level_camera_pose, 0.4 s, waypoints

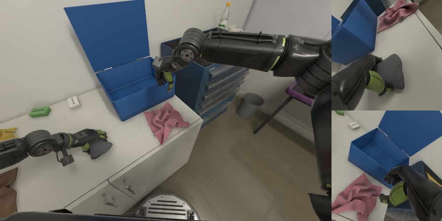R -3 335 432, 1 100 0, -60 0 80, 39, tips 15 20 124, 21 75 125, 4 74 125, -13 75 121, -27 77 110. L -321 558 257, -1 100 0, -59 0 -80, 53, tips 16 -20 125, 20 -86 127, 4 -91 125, -12 -91 122, -28 -93 108. Base. Head 3 49. Camera 573, 0 75 66, 100 0 0
R499584358501600500440500580039t500500500i500500500m500500500r500500500l500500500 L420639314499600500441500420053t500500500i500500500m500500500r500500500l500500500 B500500500 E500500

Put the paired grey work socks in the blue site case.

Rl500499500 L420640314499600501441500420033t500493498i500512498m500515499r500517500l500518501
